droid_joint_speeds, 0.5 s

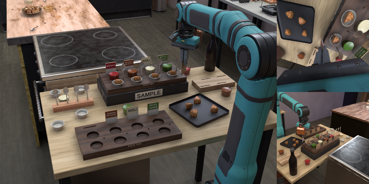R joints 11 -10 109 0 82 47, 537 -93 970, -1 0 -100, 85 53 -1, 3. Camera -599 651 1587, 79 -36 -50, -42 -91 0

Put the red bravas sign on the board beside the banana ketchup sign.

[-0.27, -0.07, 0.06, 0.00, 0.01, -0.44, 0.96]
